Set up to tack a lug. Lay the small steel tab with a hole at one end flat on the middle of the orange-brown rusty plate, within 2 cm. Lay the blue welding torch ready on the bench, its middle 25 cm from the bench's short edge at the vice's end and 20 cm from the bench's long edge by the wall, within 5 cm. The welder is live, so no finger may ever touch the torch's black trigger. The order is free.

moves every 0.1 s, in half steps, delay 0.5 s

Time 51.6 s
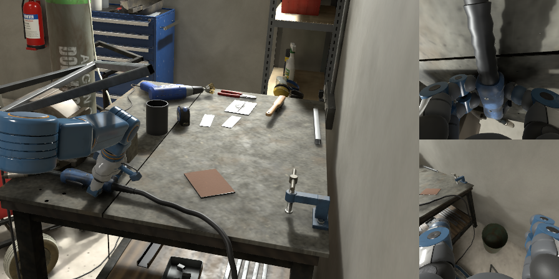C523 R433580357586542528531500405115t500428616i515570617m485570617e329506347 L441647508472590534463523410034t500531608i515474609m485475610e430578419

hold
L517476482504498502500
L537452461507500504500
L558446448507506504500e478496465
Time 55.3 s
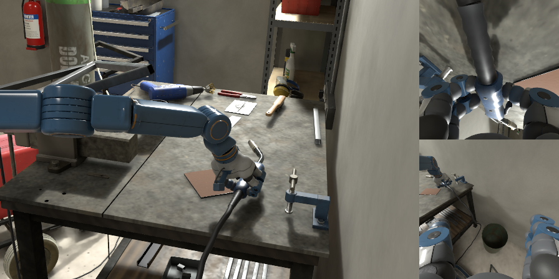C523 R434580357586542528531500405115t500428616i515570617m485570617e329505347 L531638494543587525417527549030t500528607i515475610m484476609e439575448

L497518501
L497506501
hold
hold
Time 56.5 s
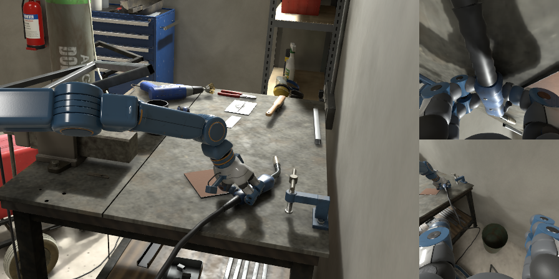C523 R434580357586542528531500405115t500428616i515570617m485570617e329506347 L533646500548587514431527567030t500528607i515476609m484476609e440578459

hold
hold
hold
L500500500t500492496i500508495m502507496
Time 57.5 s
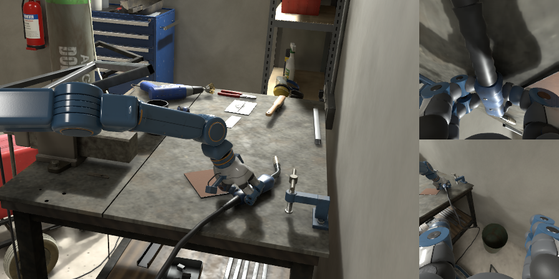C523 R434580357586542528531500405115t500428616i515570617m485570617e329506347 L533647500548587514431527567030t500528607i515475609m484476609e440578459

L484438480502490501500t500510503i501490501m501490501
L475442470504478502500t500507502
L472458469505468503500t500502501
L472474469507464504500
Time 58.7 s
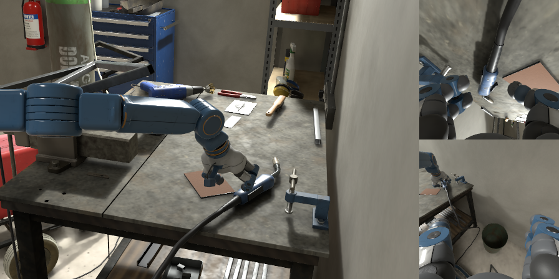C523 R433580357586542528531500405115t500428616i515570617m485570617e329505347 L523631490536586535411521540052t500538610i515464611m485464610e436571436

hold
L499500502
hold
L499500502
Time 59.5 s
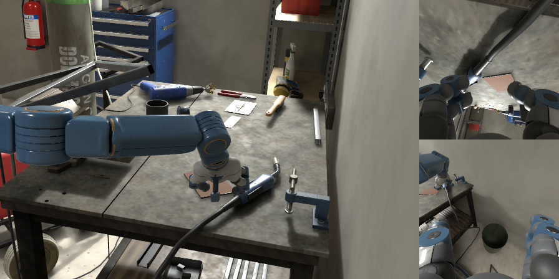C523 R433580357586542528531500405115t500428616i515570617m485570617e329505347 L516630481517584552401516506052t500538610i515463611m485464610e434578428

L357534595486416508500e507532524
L341528586485406506500e509536525
L342518568486404501500e510538528
L357508545488408498500e508538527
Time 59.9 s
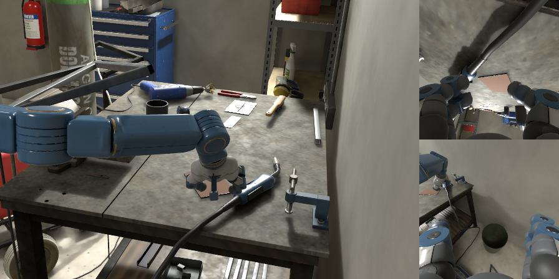C523 R433580357586542528531500405115t500428616i515570617m485570617e329505347 L512632485512585551401515498052t500538610i515463611m485464610e434579429

L384500525489420496500e505530523
L415496513491436495500e502524517
L446496507496458495500e503518515
L476498503498480499500e501510507
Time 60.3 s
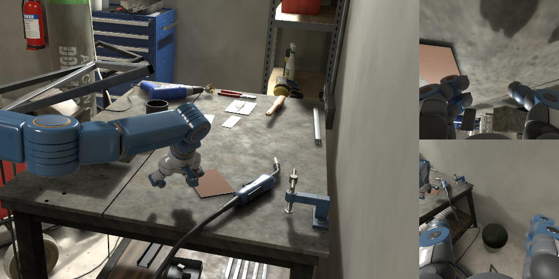C523 R434580357586542528531500405115t500428616i515570617m485570617e329505347 L483639504479590539419507441052t500538610i515463611m485464610e436586433

R500500500 L493500501
hold
L500500500500500500500
hold
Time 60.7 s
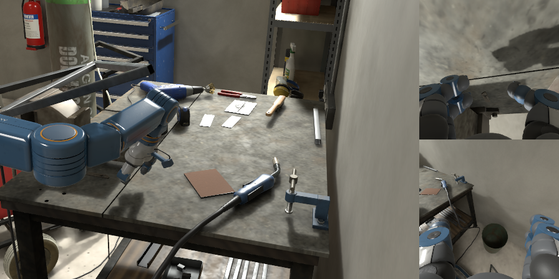C523 R433580357586542528531500405115t500428616i515570617m485570617e329506347 L457640511466593514467502406052t500538610i515463611m485464610e437593437

L485502507498500492500e500488496
L458510523494500481500e502470496
L436518533492500473500
L429522534490500469500
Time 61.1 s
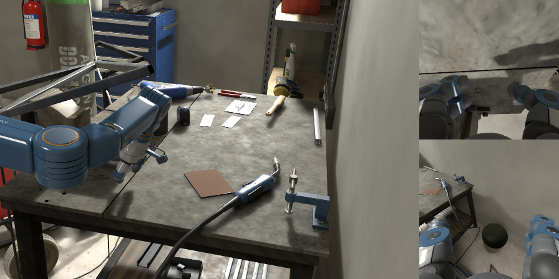C523 R434580357586542528531500405115t500428616i515570617m485570617e329505347 L454640512465593510476501403052t500538610i515463611m485464610e437594438

L432522533491500470500
L442518530494502474500e509486534
L455516523495502479500e507498533
L470514513498500487500
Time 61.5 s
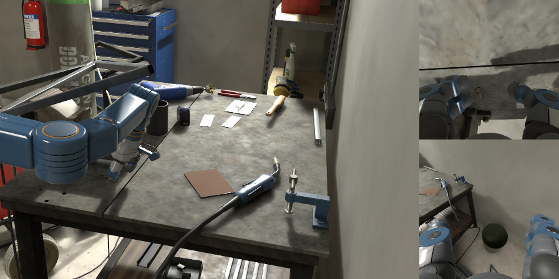C523 R434580357586542528531500405115t500428616i515570617m485570617e329505347 L448642515474596507476501403052t500538610i515463611m485464610e437591438

L482510508499498493500
L493510505
L498510504
L498508504499500502500
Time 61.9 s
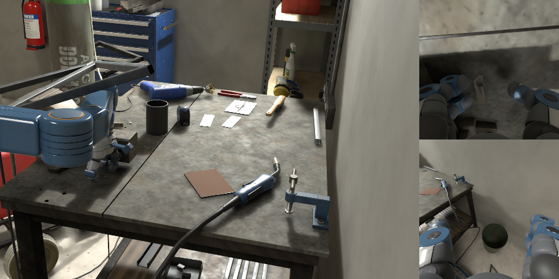C523 R434580357586542528531500405115t500428616i515570617m485570617e329505347 L434646522495600501475500403052t500538610i515463611m485464610e439586443

L500508504m499498501
Lt500501500
hold
hold
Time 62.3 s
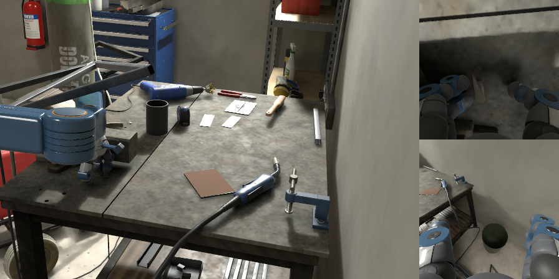C523 R434580357586542528531500405115t500428616i515570617m485570617e329506348 L431649523501600501476501403051t500538610i515463611m485464610e439586446

L500504500500502500500t500495499i500506499m500505498
L499502497t500489499i500511499m500511498
L499502497t500496499i500503499m500502499
L501502498t500490496i500508497m500507497
L501502498t500486492i500512494m500511494
Lt500485492i500513494m500512494
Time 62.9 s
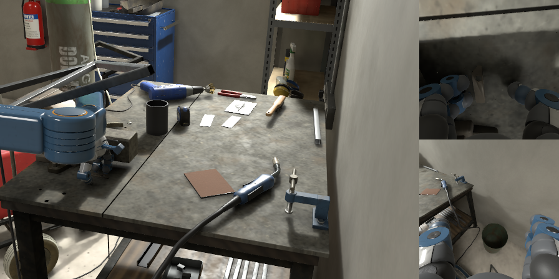C523 R433580357586542528531500405115t500428616i515570617m485570617e329506348 L431649523500600500476500403052t500538609i515463611m485463611e439586446

L500502500t500489495m500510496
Lt500506505i500497503m500497503
Lt500509507m500495505
hold
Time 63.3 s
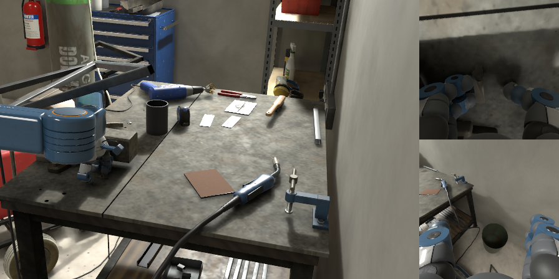C523 R434580357586542528531500405115t500428616i515570617m485570617e329506348 L431649522500600500475500403039t500531607i515470609m485469610e439586446

Li500496503
Li500497502m500497502
Lt500499501i500501501m500501501
Lt500496501i500504501m500504501
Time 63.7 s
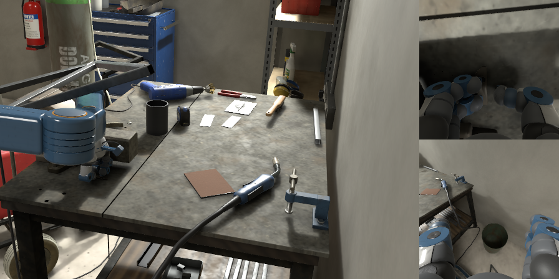C523 R434580357586542528531500405115t500428616i515570617m485570617e329506348 L431650522500600500475500403016t500518602i515481605m485480605e439586446

hold
Lt500495500i500504500m500504500
Lt500495500i500505500m500505500
Lt500495500i500505500
Lt500495500m500504500
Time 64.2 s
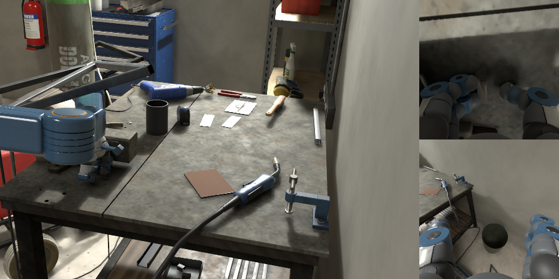C523 R433580357586542528531500405115t500428616i515570617m485570617e329506348 L431649522500600500475500403028t500526607i515476609m485476609e439586446

Lt500495500i500504500m500504500
Lt500495501i500504501m500504501
Lt500495500i500505502m500504501
Lt500495500i500505503m500505502
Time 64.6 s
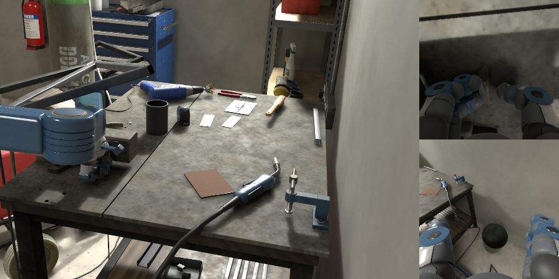C523 R434580357586542528531500405115t500428616i515570617m485570617e329506348 L431649522500600500475500403018t500521608i515480609m485480609e439586446

L500504500t500495500i500506502m500506503
Lt500497500i500505502m500506502
Lt500500499i500504501
Lt500497498i500499500m500499500
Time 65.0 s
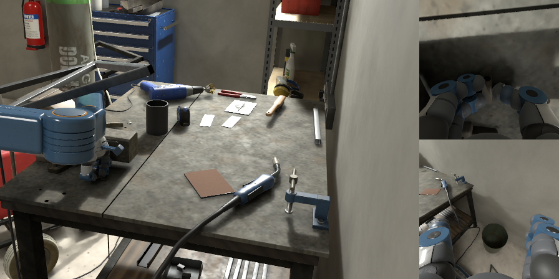C523 R434580357586542528531500405115t500428616i515570617m485570617e329506348 L431649522500600500475500403008t500515608i515485609m485485609e439586446

Lt500496497i500498500m500498500
Lm500498500
L500504500i500498501
L499498502497500501500t500502499i500495501m500495501
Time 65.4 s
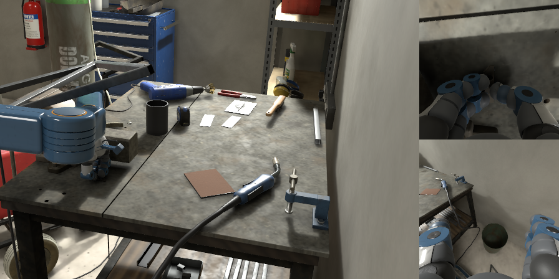C523 R433580357586542528531500405115t500428616i515570617m485570617e329506348 L431649522501600500475501403000t500512609i515492610m485491610e439586446

L499490502495502502500t500509501i500490501m500490501
L501492503495502502500t500514501i500486501m500486501
L501496503495502502500i500487500m500487501
Lt500508500m500491500
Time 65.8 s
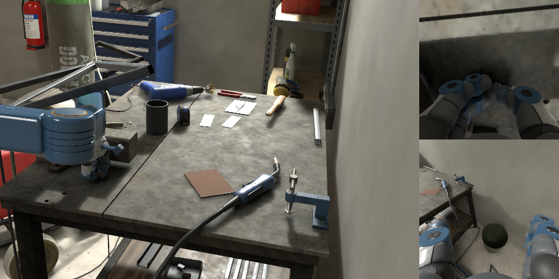C523 R433580357586542528531500405115t500428616i515570617m485570617e329506348 L431649522500600500475500403000t500510608i515494609m484493609e439586446

hold
hold
hold
hold
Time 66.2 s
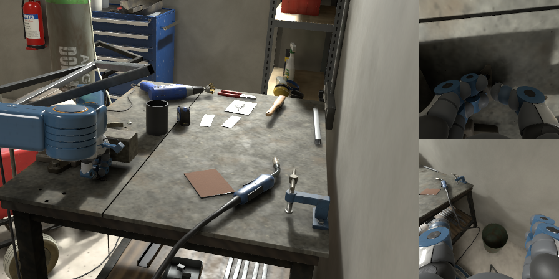C523 R434580357586542528531500405115t500428616i515570617m485570617e329506348 L431648523499600497474497403007t500516608i515487609m484486609e439585448

L501504503
L501506503
L501506503
L501506503
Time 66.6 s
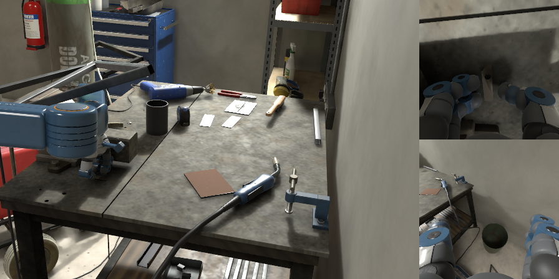C523 R434580357586542528531500405115t500428616i515570617m485570617e329506348 L431648523499600496474496404023t500524608i515478609m484478609e440584449

L500506500
Le499510497
hold
hold
hold
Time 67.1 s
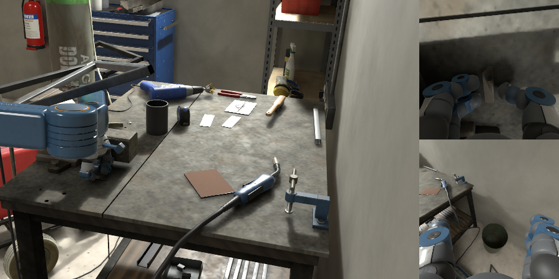C523 R434580357586542528531500405115t500428616i515570617m485570617e329506348 L431649523499600496474496404024t500524608i515478609m484477609e440585449

Lm501500500
Lt500498500i500503500m501503500
Lt500496500i500505500m500505500
hold
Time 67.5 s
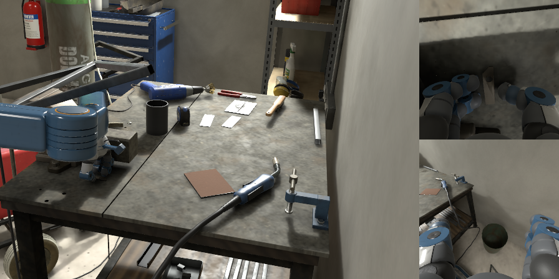C523 R434580357586542528531500405115t500428616i515570617m485570617e329505347 L431649523499600496474496404024t500524608i515478609m484477609e440586449

Lt500496500i500505500m500505500
Lt500496500i500505500m500505500
L499502502t500496500i500505500m500505500
Lt500496501i500505501m500505501
Lt500496501i500506503m500506503
Lt500496500i500506502m500506502
